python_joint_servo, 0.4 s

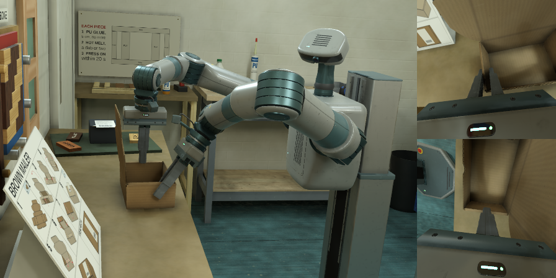R joints 109 4 -99 74 108 -92 -27, 638 43 83, 2 -9 -100, 100 10 1, 0. L joints 125 43 -125 132 65 -72 97, 597 242 46, 58 11 -81, 9 -99 -7, 17. Torso joints 560. Base. Camera 674 1583 551, -15 -96 -25, -99 14 6
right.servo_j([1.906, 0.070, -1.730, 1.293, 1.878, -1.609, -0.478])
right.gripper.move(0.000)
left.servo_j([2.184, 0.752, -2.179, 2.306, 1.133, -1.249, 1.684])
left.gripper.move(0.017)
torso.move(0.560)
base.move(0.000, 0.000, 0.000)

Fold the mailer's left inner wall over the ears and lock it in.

right.servo_j([1.924, 0.011, -1.672, 1.203, 1.926, -1.618, -0.488])
left.servo_j([2.188, 0.744, -2.179, 2.302, 1.151, -1.264, 1.681])
left.gripper.move(0.010)
torso.move(0.559)
